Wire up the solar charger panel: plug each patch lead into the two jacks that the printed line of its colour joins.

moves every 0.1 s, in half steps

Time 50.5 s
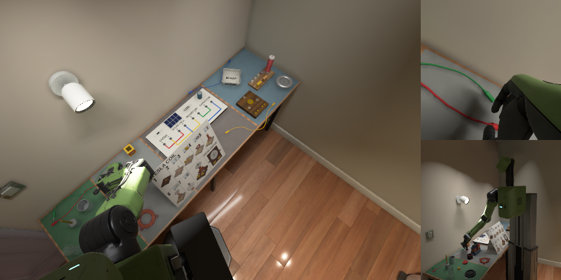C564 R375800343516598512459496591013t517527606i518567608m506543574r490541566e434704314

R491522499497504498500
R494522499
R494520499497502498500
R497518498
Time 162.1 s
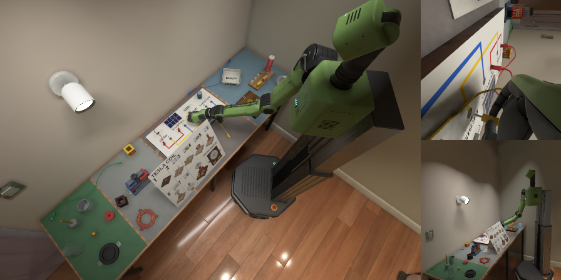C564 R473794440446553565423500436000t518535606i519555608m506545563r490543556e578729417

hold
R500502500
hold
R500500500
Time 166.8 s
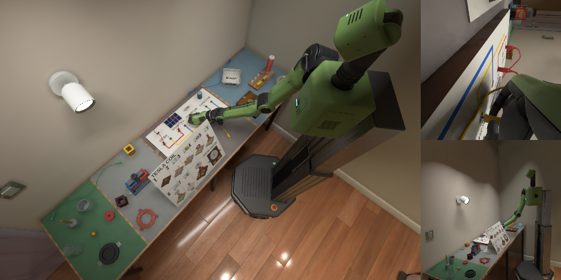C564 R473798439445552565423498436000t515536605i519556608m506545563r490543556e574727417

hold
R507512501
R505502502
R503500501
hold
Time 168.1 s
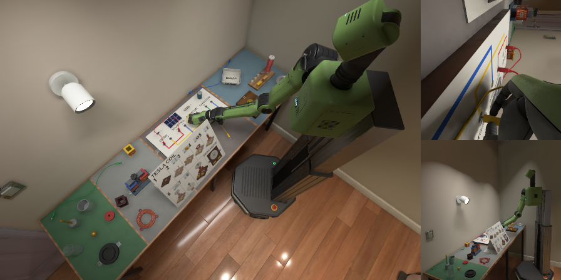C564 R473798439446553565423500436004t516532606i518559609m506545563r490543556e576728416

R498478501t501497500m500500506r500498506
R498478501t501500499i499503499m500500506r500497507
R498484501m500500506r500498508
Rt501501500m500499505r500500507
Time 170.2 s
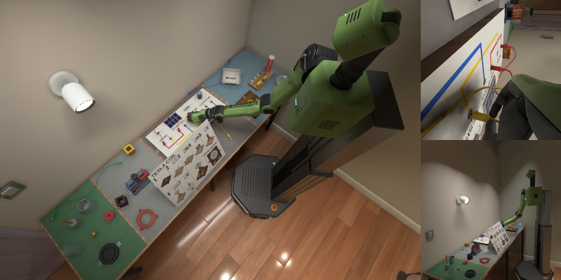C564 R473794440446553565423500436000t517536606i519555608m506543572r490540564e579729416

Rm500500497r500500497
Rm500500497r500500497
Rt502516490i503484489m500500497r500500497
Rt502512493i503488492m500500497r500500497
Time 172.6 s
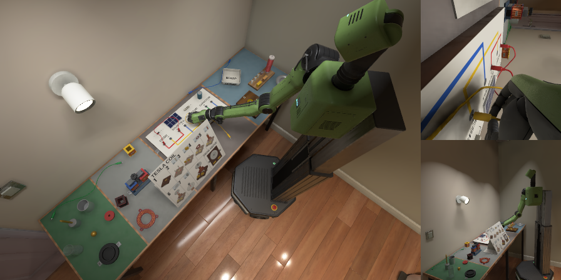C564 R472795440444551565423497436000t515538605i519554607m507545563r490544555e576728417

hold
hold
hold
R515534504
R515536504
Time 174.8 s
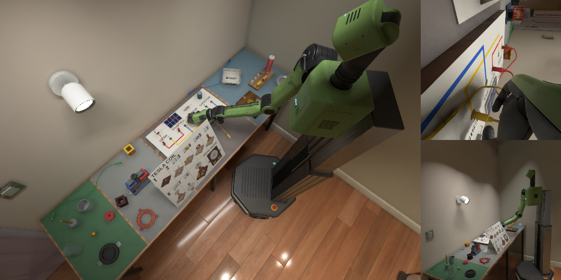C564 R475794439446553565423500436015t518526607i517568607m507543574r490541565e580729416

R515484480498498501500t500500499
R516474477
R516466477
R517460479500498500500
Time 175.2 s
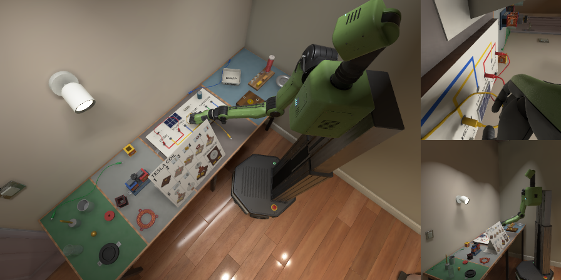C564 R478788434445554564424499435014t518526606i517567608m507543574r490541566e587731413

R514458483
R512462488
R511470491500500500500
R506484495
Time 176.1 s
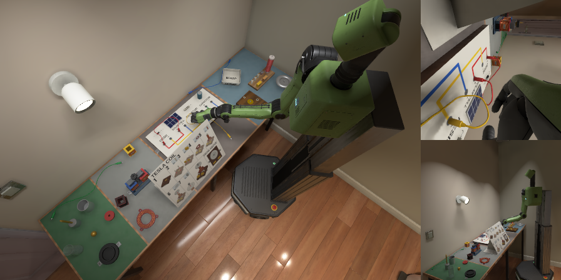C564 R481781432444554563425499434014t518526606i517567608m507543574r490541566e594732411

R515484484498500501500
R527476481497500503500
R540472486494502507500
R558478507491506513500
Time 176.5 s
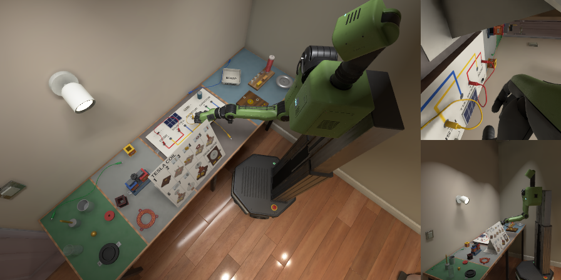C564 R487776428443554562424495435014t518526606i517567608m507543574r490541566e601733408

R569484526485510520500
R577488535482510524500
R579486534480506524500
R579484530480502524500
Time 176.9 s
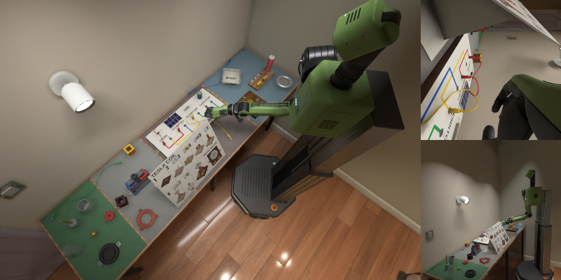C564 R503773435438552559423474442014t518526606i517567608m507543574r490541566e618732414

R579480523478500523500
R580478516476496520500
R579478510477492517500
R580478503477488517500
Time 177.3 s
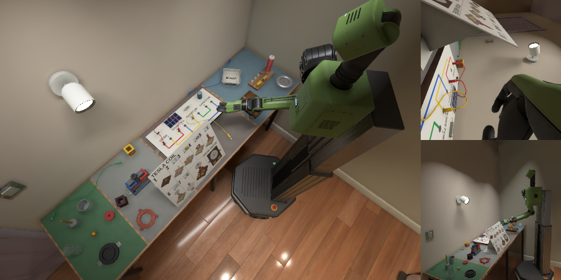C564 R520768438429552547430454445014t518526606i517567608m507543574r490541566e636726424

R581476498474486514500
R581472494472482511500
R581472490473480508500
R581472485472478506500
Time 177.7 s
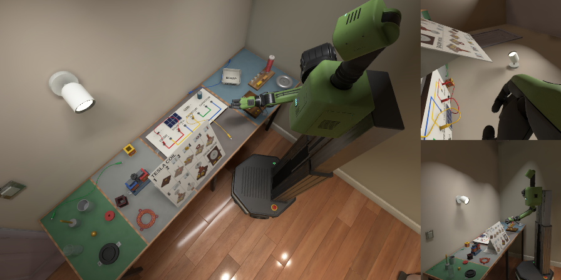C564 R536763435420554526441439447014t518526606i517567608m507543574r490541566e650715435

R578472484470478502500
R573472482470476501500
R572474480471476498500
R568474480472476495500
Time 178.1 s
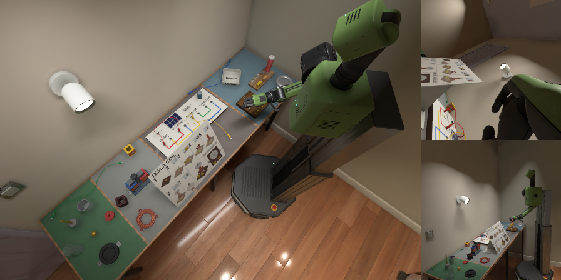C564 R552757430418557500449428453014t518526606i517567608m507543574r490541566e659703445

R564474482471478494500
R556478483474480492500
R546480486480484494500
R526488490488492497500
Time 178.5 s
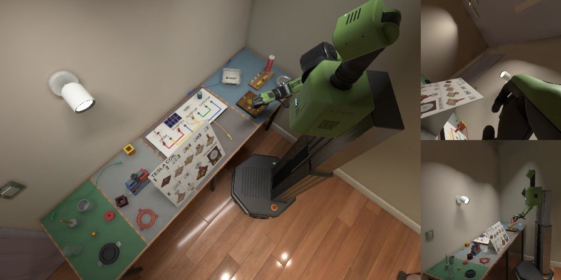C564 R563753426422559480452423459014t518526606i517567608m507543574r490541566e662693453

hold
hold
hold
B500500502
B499500510
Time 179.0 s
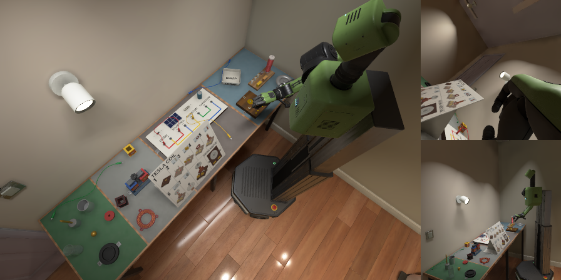C564 R563753426422559479452422460014t518526606i517567608m507543574r490541566e662693453

R500498500 B498500523
B498500536
R500498500500498500500 B497500547
B496500557
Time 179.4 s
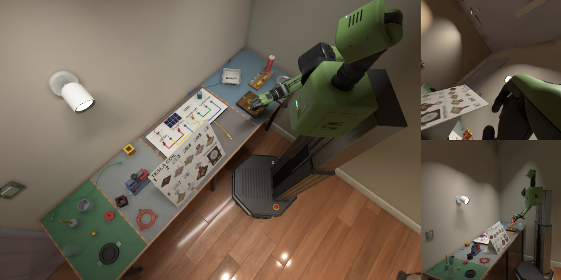C564 R559752421425559472456422455014t518526606i517567608m507543574r490541566e655692457

B495500565
R499500498 B495500571
B495500577
B495500580
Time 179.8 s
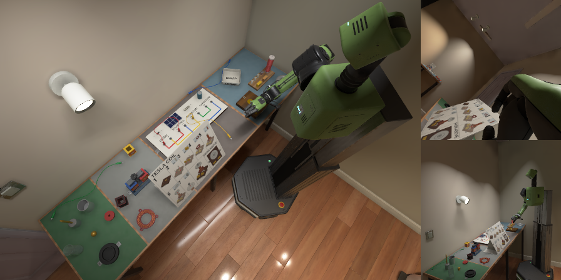C564 R551752408432559457466422447014t518526606i517567608m507543574r490541566e638692463

B495499582
B495499581
B495499578
B496499573
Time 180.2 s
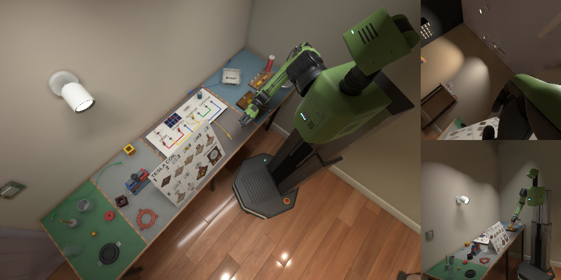C564 R545752391444559442479422440014t518526606i517567608m507543574r490541566e616692465

B496499567
B496499559
B497499549
B498500538
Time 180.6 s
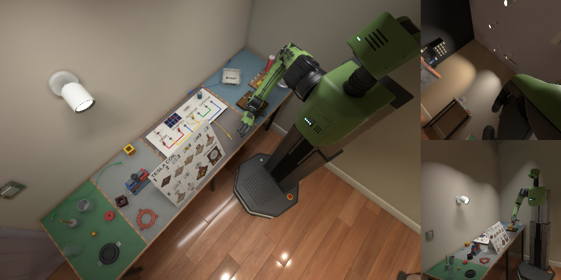C564 R543752378455559433490422438014t518526606i517567608m507543574r490541566e601692464

B499500527
R500502500 B499500516
hold
hold
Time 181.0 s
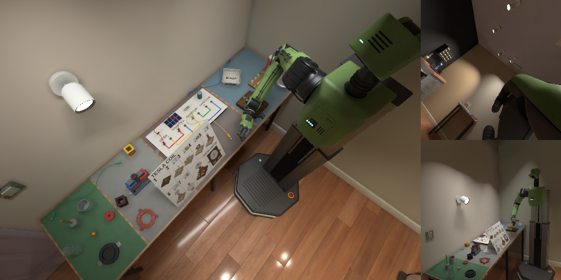C564 R543752374458560431493423437014t518526606i517567608m507543574r490541566e596692462

R502500501500500500500
hold
hold
hold
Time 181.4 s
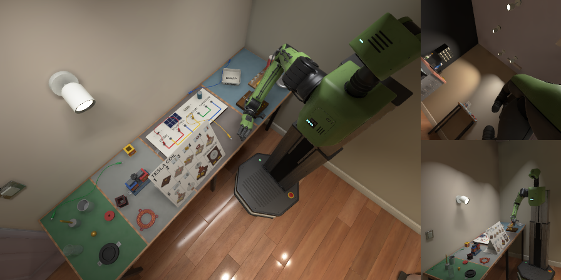C564 R543752374458560431493423437014t518526606i517567608m507543574r490541566e596692462

R500504500
R500514500e500514500
R500528500e500528500
R501542498e503540499
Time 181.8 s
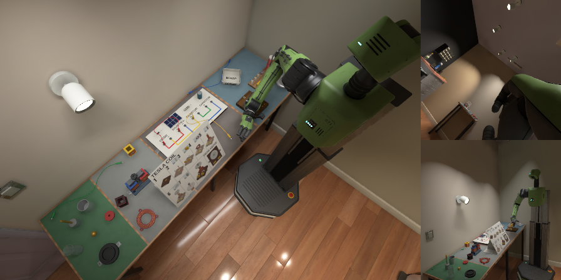C564 R543755375458560431493423437014t518526606i517567608m507543574r490541566e596695462

R501554498e505548498
R501560498e506552496
R501556498e503550497
R501552496e503548499
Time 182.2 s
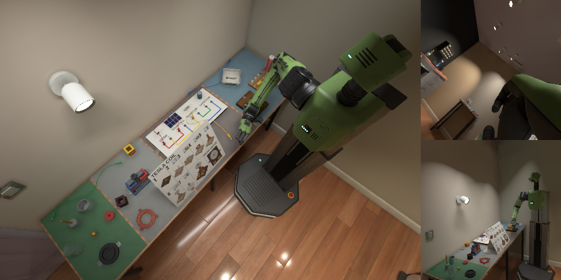C564 R543766375458560432492423437014t518526606i517567608m507543574r490541566e597706462

R501550496e500546500
R501550496e500546500
R501550496e500546500
R501550496e502546501
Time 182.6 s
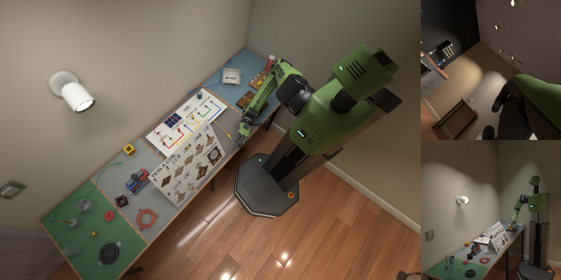C564 R543776375458560432492423437014t518526606i517567608m507543574r490541566e597716462

R501544496e499544502
R501534496e497538503
hold
hold
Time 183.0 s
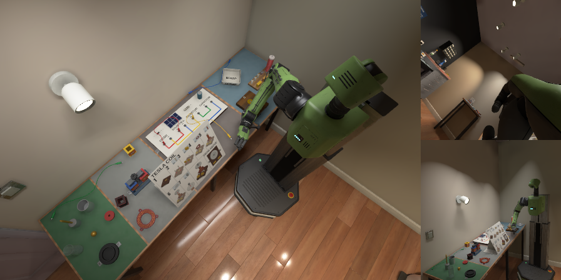C564 R543783374458559431493422437014t518526606i517567608m507543574r490541566e596723462

hold
hold
hold
R499506508501496490500
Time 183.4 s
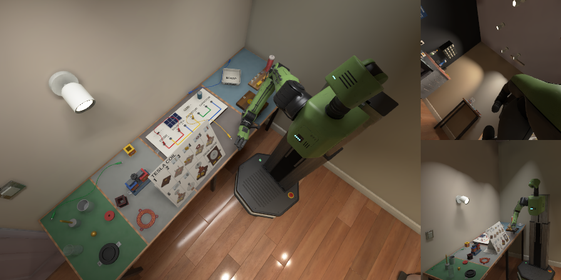C564 R543783374458560431493423437014t518526606i517567608m507543574r490541566e596723462

R499512516501494479500
R496516524502492471500
R493518527503492467500
R492518529504492463500
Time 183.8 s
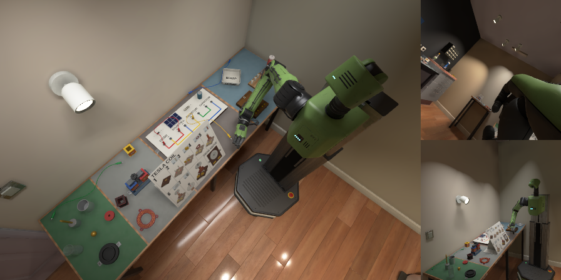C564 R543786379474567430482426435014t518526606i517567608m507543574r490541566e589719465

R491516531504494463500
R491514533505494461500
R489514532507496462500
R488514534509498463500
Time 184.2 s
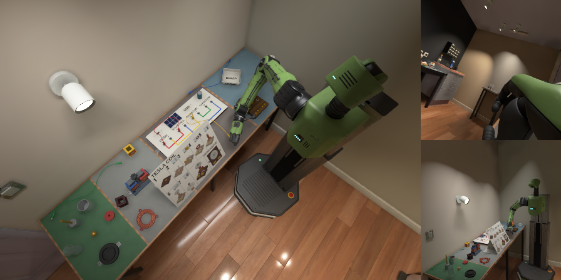C564 R542789386496574432466435432014t518526606i517567608m507543574r490541566e580714468

R488512536509500463500
R486512535510500463500
R484510535510502465500
R483512537512504466500
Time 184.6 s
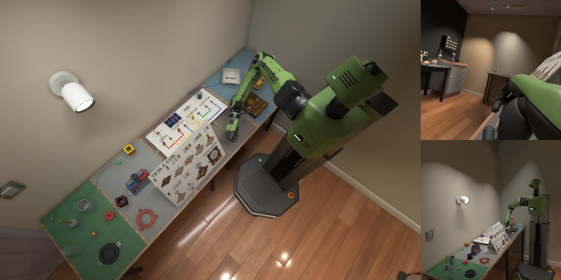C564 R540792392514576437452449428014t518526606i517567608m507543574r490541566e571709469

R483510538512506464500
R483512538514508465500
R482512540515510467500
R481516544517512470500
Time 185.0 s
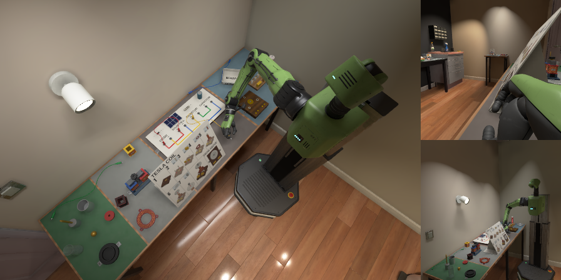C564 R537794402532576444437473427014t518526606i517567608m507543574r490541566e564704469

R480518546519514470500
R481522549519516475500
R482522547520516479500
R484520541518514485500
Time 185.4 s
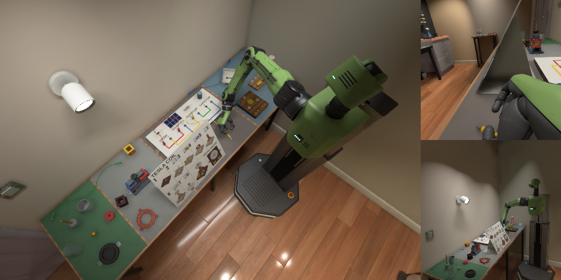C564 R533798412540577450426495433014t518526606i517567608m507543574r490541566e559700469

R489516532515512488500
R494510519
hold
R500500500500500500500
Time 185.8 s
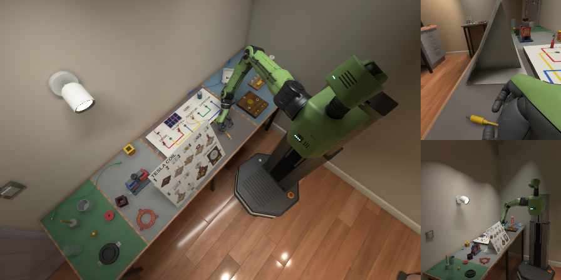C564 R531800417541578453422503437014t518526606i517567608m507543574r490541566e558699469

hold
R501502496
R503506491503502503500
R506512483505506504500
R508514477507508504500
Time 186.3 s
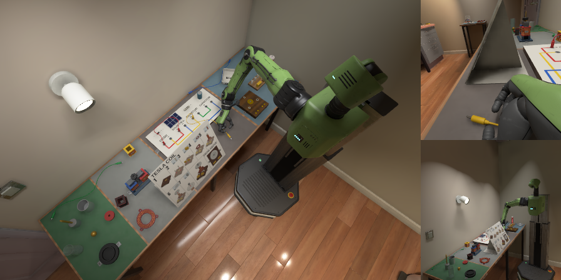C564 R532802415539579453421503439014t518526606i517567608m507543574r490541566e559700469

R508516475508508507500
R508518475510508508500
R509516480510508508500
R507514486508508509500
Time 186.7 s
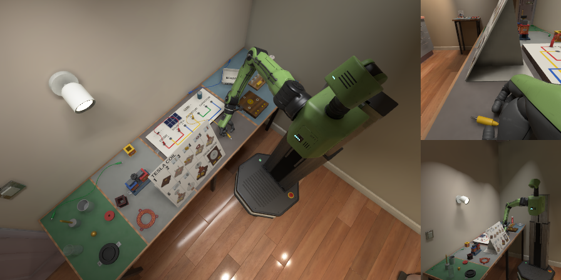C564 R533805410533584457418503444014t518526606i517567608m507543574r490541566e564703470

R503514491504508508500
R503512492502506505500
R501510496502504505500
R501508498502504505500
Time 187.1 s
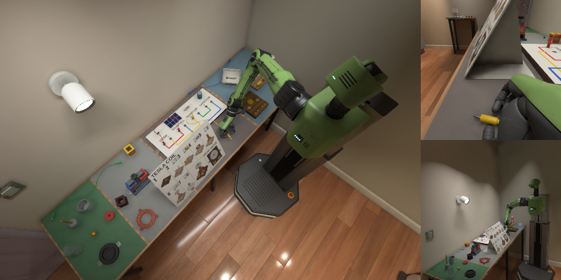C564 R534808409527586457415501447014t518526606i517567608m507543574r490541566e568706470

R501506498
hold
R501500498502500501500
hold
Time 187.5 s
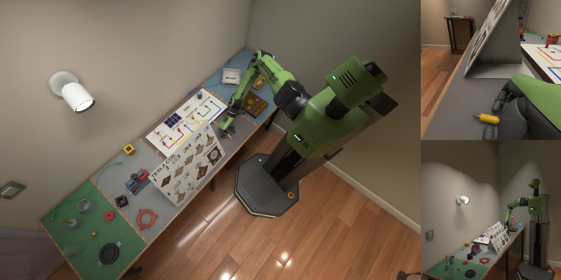C564 R534809409526587457414500448014t518526606i517567608m507543574r490541566e570707470

hold
hold
Rt500504500i500496500
Rt500505500
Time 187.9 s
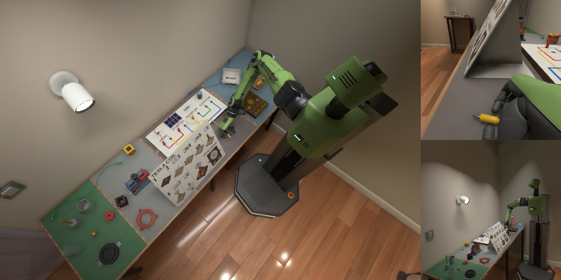C564 R534809408525587458414500448011t518528606i517565607m507543574r490541566e570707470

Ri501495500
Ri501495500
Rt499502500
Ri500495500
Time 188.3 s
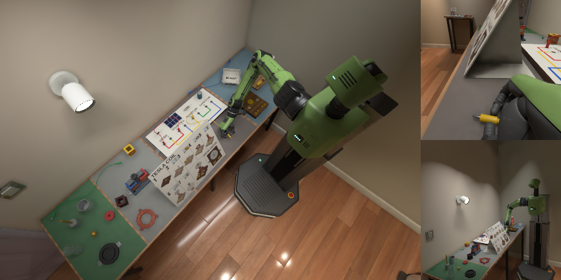C564 R534809408526587458414500448005t518532606i519560607m507543574r490541566e570707470

Rt499503500i500496500
Rt500503500i500495500
Rt500504500i500500501
Rt500507497i501493497m500500499r500500499
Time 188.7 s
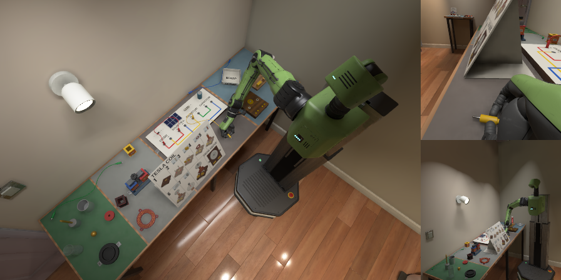C564 R534809408526587458414500448001t518534606i518557608m507543574r490541566e570707470

Rt502514492i503486491m500500497r500500497
Rt502520488i504481487
Rt502516491i503485490m500500497r500500497
Rt501511494i502489494m500500497r500500497
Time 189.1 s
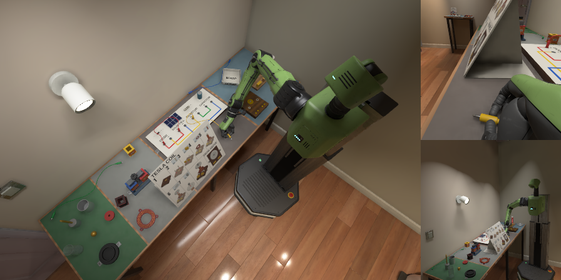C564 R534809408526587458414500448000t518535606i519556608m507543570r490541562e570707470

Rt500508495i501492495m500500497
Rm500500497r500500497
Rm500500497
Rm500500497r500501497
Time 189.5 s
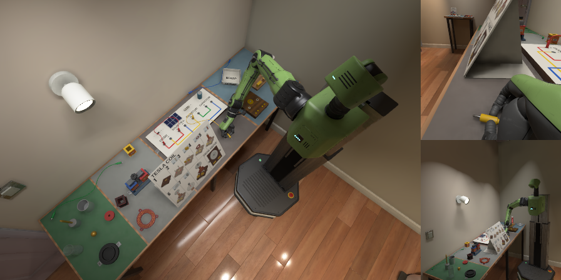C564 R534809408526587458414500448000t518535606i519556607m507543566r490541559e570707470

R500494500497498497500
R499486502496494494500m500501497r500501498
R497478501492490491500
R492470499491486490500
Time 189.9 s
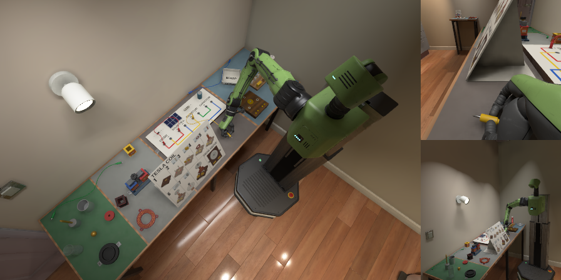C564 R534805408532584456417502444000t518535606i519556607m507544563r490542556e566705470

R476464496487480495500m500501499r500501499
R457458496486474504500
R436460497488474515500
R422466501492476525500
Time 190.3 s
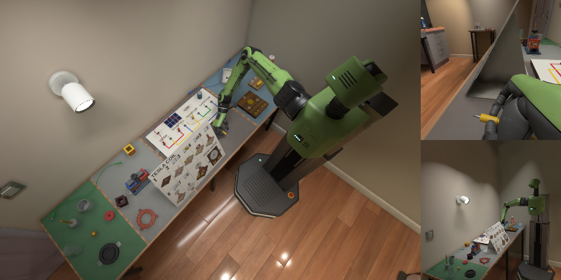C564 R524797408535582455428493431001t518535606i519556607m507545562r490543556e555700468

R414470504495480532500t501510495i502491495
R411472507498482535500t501512494i502489494
R409474507502486537500t502514492i503487492
R411476507504488537500t502516491i502485490
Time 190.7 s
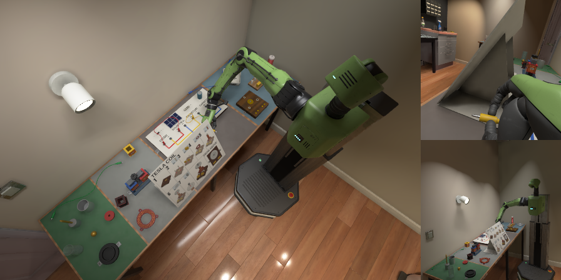C564 R504792409519589458442476422001t518535606i520555608m507545562r490543556e548699465

R414476504504492537500t502518489i501484488
R419476502504494537500t503519488i504483488
R423476497504494537500
R426474494504494537500
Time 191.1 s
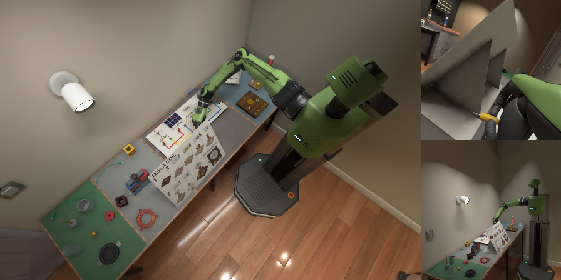C564 R487787410497592461454464419000t518535606i519555608m507545562r490543556e545700463

R432476489506494538500
R435476486505496540500
R438476483505496540500
R441476482506498538500t501517490i503484489
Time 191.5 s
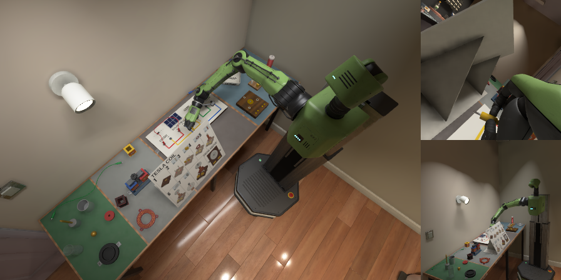C564 R474782407476590464466458416000t519535606i519555607m507545562r490543556e544702462

R443476481506500538500t501513493i503487492
R444478479506500538500t500508496i502491495m500500499r500501499
R446478479508502539500
R448480480510504537500t500509495
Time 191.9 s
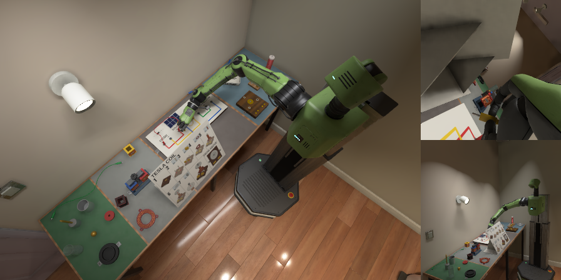C564 R460776403449581470479454413001t518535606i521555608m507545562r490544555e543707460

R450482481511506536500t500508496m500500501r500500501
R451486483514508534500t501509495i500491494
R452490486514512534500i500492495
R453494488516514533500
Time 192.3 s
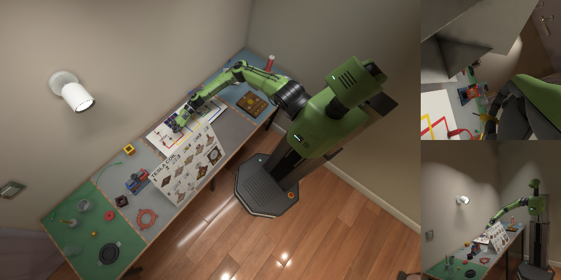C564 R449773400429568481484458410001t518535606i520555608m507545563r490544556e544714457

R456504493519518530500i501491494
R459512496521520526500t501508496i500492495
R464522500523522520500t501509495i500491494
R468532500526524515500t501508496i500492495
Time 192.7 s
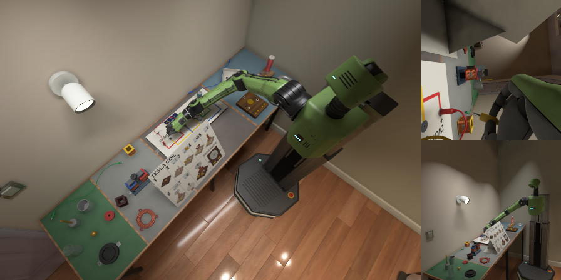C564 R440776401417556502477470407001t518535606i519555608m507545563r490544556e546725451

R477542500529524508500
R485548499529524502500t501509495i502491494
R496552499528522497500t501509496i502492495
R503554497526518492500t501510495i502490494
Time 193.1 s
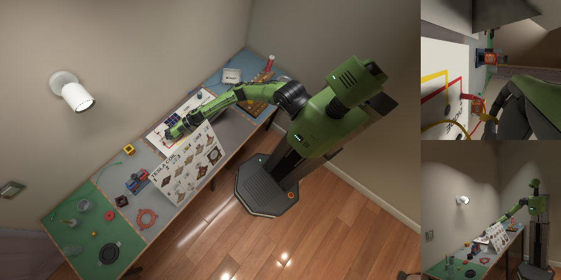C564 R438786402419552527462488408001t519535606i519555608m507545563r490544556e547736441

R508548496522514491500i502491494
R508536494518510491500t500508496i501492495
R506520496510506495500
hold
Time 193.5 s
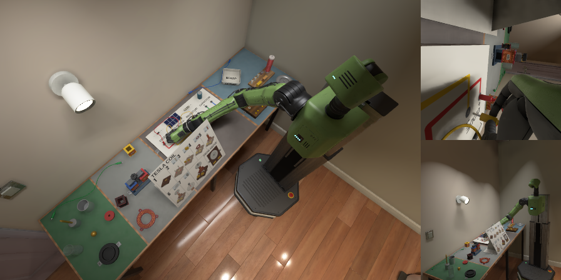C564 R439793401424553537456500410001t518535606i519555608m507545563r490544556e548742435

hold
hold
R502498501500500500500
Rt501510495i502490495
R498502499
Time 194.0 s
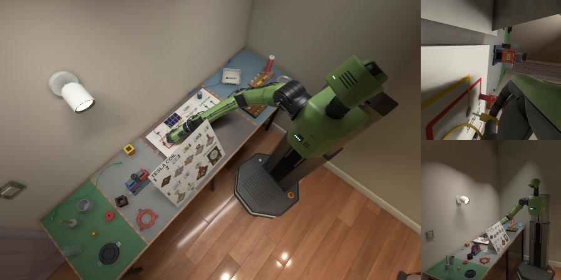C564 R440792401424553537456500410001t518535606i519555608m507545563r490544556e549742435

R494506498500502500500
R494508498
R494508498
hold
